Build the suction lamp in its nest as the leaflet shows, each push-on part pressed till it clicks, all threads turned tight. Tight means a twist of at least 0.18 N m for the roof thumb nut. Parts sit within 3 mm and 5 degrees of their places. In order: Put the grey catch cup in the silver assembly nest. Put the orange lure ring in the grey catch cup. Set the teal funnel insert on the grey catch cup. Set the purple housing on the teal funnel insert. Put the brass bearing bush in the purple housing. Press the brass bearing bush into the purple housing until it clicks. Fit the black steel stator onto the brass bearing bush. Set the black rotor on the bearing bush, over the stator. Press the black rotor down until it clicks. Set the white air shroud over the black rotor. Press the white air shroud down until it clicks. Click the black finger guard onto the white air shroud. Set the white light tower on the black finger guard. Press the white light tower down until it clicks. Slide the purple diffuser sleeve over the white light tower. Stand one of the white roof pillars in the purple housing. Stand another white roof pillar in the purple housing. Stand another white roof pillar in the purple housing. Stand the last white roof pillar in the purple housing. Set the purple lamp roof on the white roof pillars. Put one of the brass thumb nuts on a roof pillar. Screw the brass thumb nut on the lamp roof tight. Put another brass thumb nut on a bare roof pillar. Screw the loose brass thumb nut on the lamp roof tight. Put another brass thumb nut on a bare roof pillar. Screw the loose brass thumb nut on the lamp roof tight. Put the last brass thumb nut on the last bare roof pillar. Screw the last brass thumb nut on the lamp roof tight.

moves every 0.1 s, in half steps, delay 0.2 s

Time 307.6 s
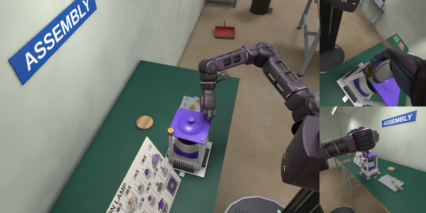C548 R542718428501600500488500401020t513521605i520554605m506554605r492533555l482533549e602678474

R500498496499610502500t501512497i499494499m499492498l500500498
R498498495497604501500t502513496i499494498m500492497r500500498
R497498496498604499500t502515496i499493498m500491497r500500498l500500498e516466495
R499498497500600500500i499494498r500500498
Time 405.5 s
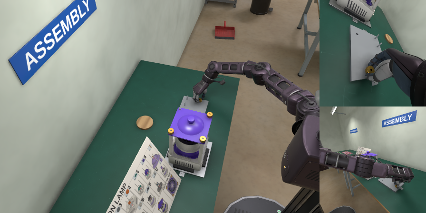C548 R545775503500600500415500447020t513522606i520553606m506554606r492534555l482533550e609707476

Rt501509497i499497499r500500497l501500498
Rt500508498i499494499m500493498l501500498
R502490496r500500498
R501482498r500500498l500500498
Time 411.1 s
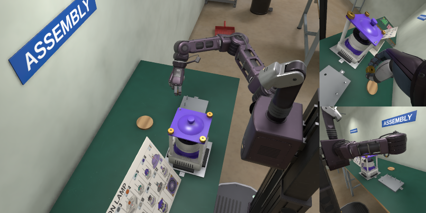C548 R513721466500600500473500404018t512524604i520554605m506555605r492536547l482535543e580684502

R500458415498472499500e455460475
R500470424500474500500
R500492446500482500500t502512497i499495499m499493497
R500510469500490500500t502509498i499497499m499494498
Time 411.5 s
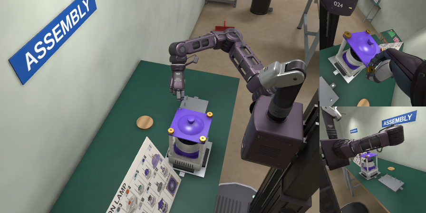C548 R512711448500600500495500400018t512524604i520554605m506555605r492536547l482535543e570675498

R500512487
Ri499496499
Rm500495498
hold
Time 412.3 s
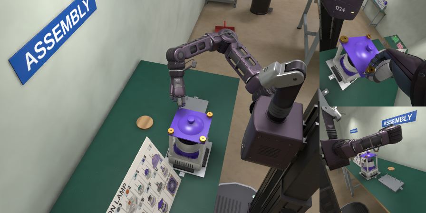C548 R512711440500600500504500400019t513523604i520554605m505555605r492536547l482535543e565675495

R500516496
R500514496
R501512498
R501508498
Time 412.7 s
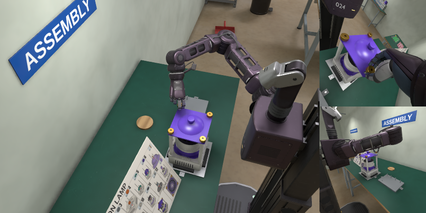C548 R512715440500600500504500400019t513523604i520554605m505555605r492536547l482535543e565676496

R501506498
R502504496
hold
hold
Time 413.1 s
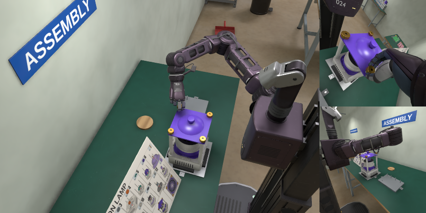C548 R512717440500600500504500400019t513523604i520554605m505555605r492536547l482535543e565677496

R501504498
R499506497500506500500
R500506496500546500500e532490512
R500502496500588500500
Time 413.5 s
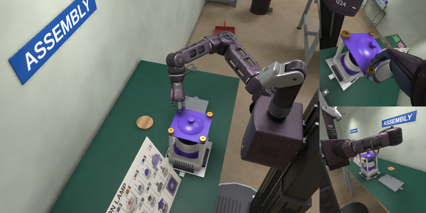C548 R512717440500600501504500400019t513523604i520554605m505555605r492536547l482535543e565678496

R502500496499606502500t500512497m500495498
R500500496499606502500t501514497i499495499m500493498e555460506
R498500495500600500500t501514496
R498500495500596500500t502514496
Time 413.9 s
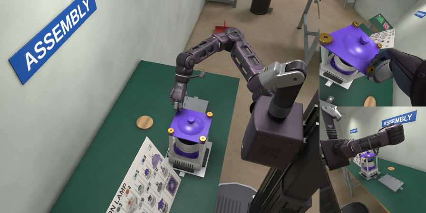C548 R512718440500600501452501412018t512523604i520554605m505555605r492536547l482535543e574674499

R497500496498594499500i499495498
R497500496498598499500
R496500498500604500500
R497500496502608501500e436436441
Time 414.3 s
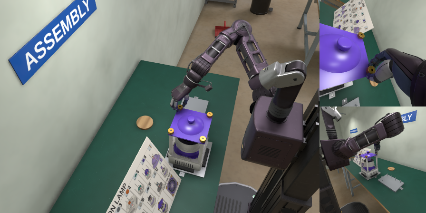C548 R512718439500600500406500465018t510524604i520553605m506555605r492536547l482535543e578665497

R497500496502612501500t504514496m499492497e432402403
R497500496501612498500e442382367
R498500499501616498500e452390348
R500500500503614499500e457426355
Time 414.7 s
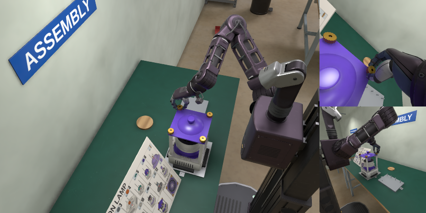C548 R511718439500600499409500541018t510524604i520553605m505555605r492536547l482535543e566650484

R500500500503614499500e458462380
R499500502503614499500e455490408
R500500500500596500500t502508498i499497499m500495498e465496426
R501500498500552500500t500502500i500499500m500499500
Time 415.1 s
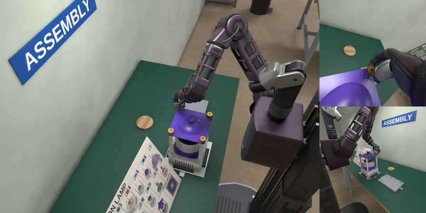C548 R511718440500600500470500596018t512524604i520554605m505555605r492536547l482535543e557633455

R501500498500496500500t500498500i500502500m500502500
R501500498500442500500t500496500i500504500m500504500
R502500496500406500500t500496500i500505500m500505500e535498558
R502500496500390500500m500503500
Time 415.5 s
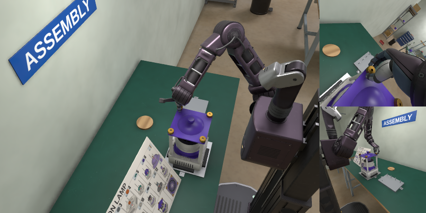C548 R511718440500600500509500600020t512522604i520554605m505556605r492536547l482535543e553633446

R501498498500388500500t500498500m500502500r500500501l500499501e547522602
R502498496500388500500i500502500r500497503l500499502e549552630
R500500496500390500500r500498505l500499505e550582640
R499500497500390500500r500499503e557602634
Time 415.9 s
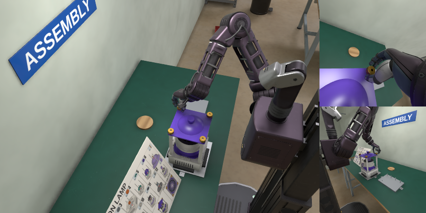C548 R511718440500600500438500578029t512519604i520559605m505560605r492536547l482535543e562634462

R501500498500390500500r500500502
R501500498499396502500r500500502
R501500498499404502500l500500501e541566552
R499500497500406500500r500500502l500500501e520574544
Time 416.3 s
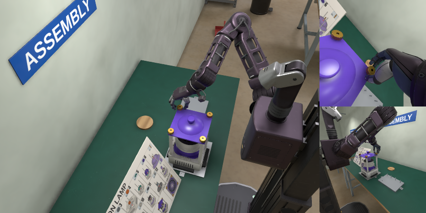C548 R512718439501600500400501507030t512518604i520561605m505561605r492534552l482533548e574652489

R498500499500406500500r500500502l500500501e500582536
R498500499500402500500e480588526
R500500500500394500500t501501500m500499500l501499501
R501500498500388500500t501505500i500496500m500496500r500500501
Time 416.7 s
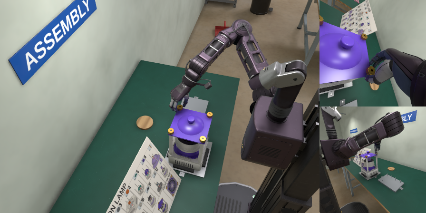C548 R512718439501600500419500441030t512518604i520561605m505561605r492534554l482533549e578667498

R502500496499388502500
R503500495499416502500t500504500m500495500
R502500496499460502500t500499500i500496500m500495500
R502498496
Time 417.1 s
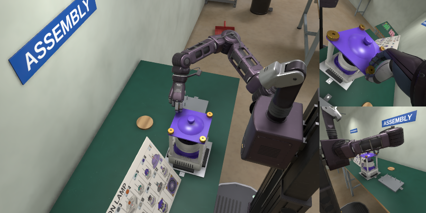C548 R512718440500600500486500401024t513521604i520558605m505558605r492534555l482533550e568679498

Ri500496500m501495500
Ri500496500m501500500
R499500497503530499500
R501500498503574499500t499502499i500501500m500498499e553484520
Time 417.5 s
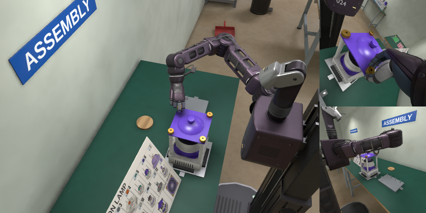C548 R512718440500600499504499400022t514520605i520554605m505554606r492534556l482533550e564680496

R501500498502600501500t500508498i500498499m499495498r500500499
R501498498499608502500t500512498i499496499m499493498r500500497l500500498e561466513
R499498497499606502500t501513497i499494498m499491497
R499498497499600502500t501513497i499493498m500490497l501500498
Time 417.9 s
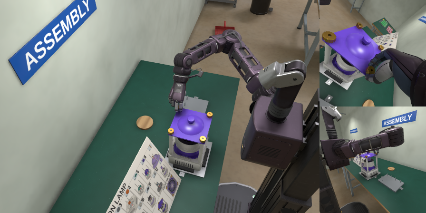C548 R512718439500600501460501408020t513521604i520553605m506554606r492534555l482533550e572677499

R499500497500598500500m500490496r500500498l501501498
R499500497500602500500i499494498r500500498
R499500497500606500500r500500498l500500498e456452467
R499498497499610502500t501513496r500500498l500500498e441430443
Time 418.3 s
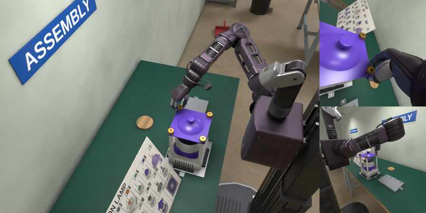C548 R512718439500600501408501461018t513523604i520552605m506554606r492534552l483533547e578669498

R499498497500612500500e437396412
R499498497501614498500r500500498l500500498e441376378
R501498498503614499500e453380353
R503498499503614499500e464400341
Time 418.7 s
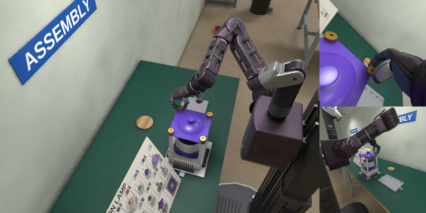C548 R511718440500600499408501538018t512522604i520552605m506554606r492534550l482533545e566654487

R503498499502614501500t502513497i499495499r500501499l500501499e463440365
R503498499502612501500e458478401
R503498499500602500500t501509498i499496499m499493497e464494421
R502498496501562498500t500503499i500499499m500498499r500499500l500499500
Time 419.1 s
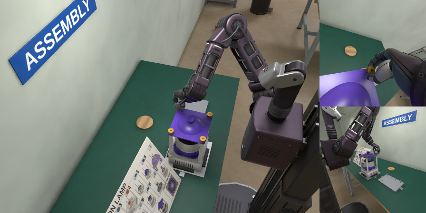C548 R511718440500600500466500594018t512523604i520552605m506554606r492534548l482533543e557634457

R500498496500510500500t500499500i500501500m500502500
R502498496500452500500t500497500i500503500m500503500
R502498496500410500500t500495500i500506500m500506500r500500501l500500501
R502500496500392500500t500495500i500507500m500506500r500500502l501499502e543500574
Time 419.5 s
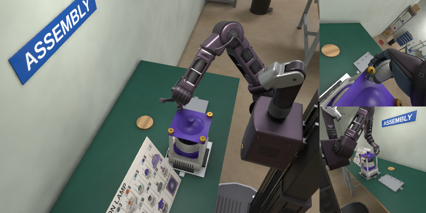C548 R511718440500600500511500599020t512521604i520553605m505555606r492533548l482533543e552633447

R500500496500388500500t500497500r500501504l500500504
R499500497500390500500t501500500r500500503l500500503e550544619
R500500496500390500500t500501500i500501500m500500499l500501504e549582646
R501500498500390500500r500500502e557602641
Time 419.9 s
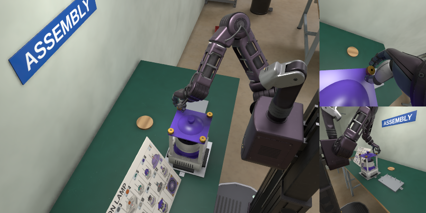C548 R511718440500600500441500581031t512517604i520560605m505561606r492533550l482532545e561633461

R500500500500392500500e561602614
R501500498500396500500l500500501
R502500496500402500500r499500502
R500500496500406500500e526556538
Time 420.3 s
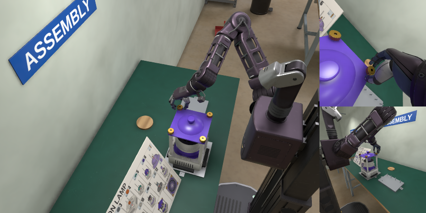C548 R511718440500600500401500511031t512517604i520561605m505561605r492534553l482533549e573652488

R497498496500408500500e506574537
R498500499500406500500e487582529
R502502501500402500500
R501500498500396500500t500504500i500496500m500496500
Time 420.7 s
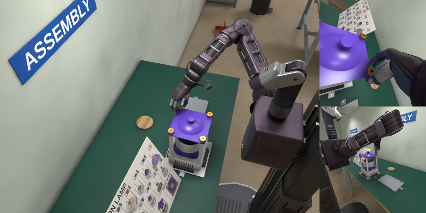C548 R512718439500600500417501444031t512517604i520561605m505561605r491533555l482533550e579666498

R502498496500390500500
R502500496499400502500t500504500i500496500m500496500
R500500496499440502500t500504500i500496500m500496500
Rt500499500i500496500m500496500
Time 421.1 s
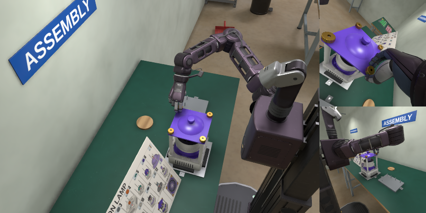C548 R512718440501600500478501402025t512520604i520558605m505558605r491533555l482533550e569677498

Ri500496500m500496500
Ri500495500m500496500
R501500498500514500500i500495500m500501500
R500500500500556500500t500502500i499500500m500499500e542484515
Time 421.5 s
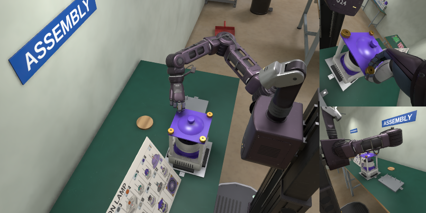C548 R512718440500600500504500400022t513520604i520554605m505554605r491533555l482533550e564679496

R500500500502594501500t500508499i499498499m500497499
R501498498502608501500t501513497i498494498m499494498r500500498l500500498
R499498497500604500500t501515496i499492497m499492497l501500498e549458505
R499500497499600502500t502513496r500500497
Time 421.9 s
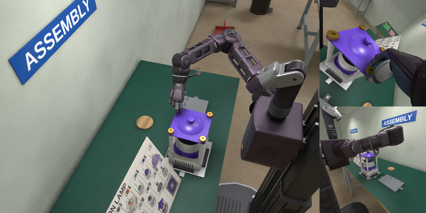C548 R512718440500600501467501406020t513521604i520553606m506554605r491533555l482533550e572676498

R499498497499594502500t502514496i499491497m500490496l501501498
R499498497498596499500r500500498
R499498497500600500500i498492498r500500498l500500498
R499498497500604500500
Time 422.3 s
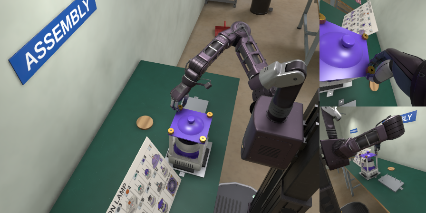C548 R512718440500600501412500453018t512522604i521552605m505554605r491533552l482534547e578667498

R500498496500608500500m500491497r500500498l500500498e438432437
R500500496500612500500e437396399
R500500496503612499500e445378365
R501498498503612499500r500501498l500501498e456388343
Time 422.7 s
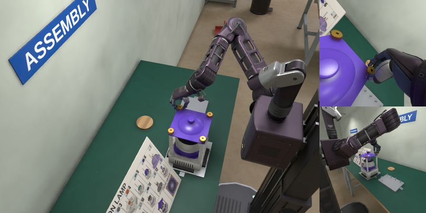C548 R511718440501600499404501527018t512522604i520551605m505554605r492533550l482534545e569656489

R501498498502612501500e461424355
R501498498502614501500
R503500499501614498500e457492411
R502500496499588497500t502507499i499496499m500495498e472494432
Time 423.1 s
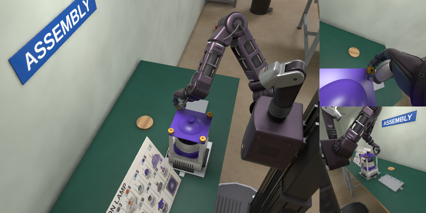C548 R511718440500600500455500589018t511522604i520551606m506554606r492534548l482535543e558634460

R501498494500544500500t499501500i500501500m500501500
R502498496500486500500t499498500i500502500m500503500
R502500496500432500500t500496500i500504500m500504500
R502500496500400500500t500494500i500510500m500507500r500500502l500500501
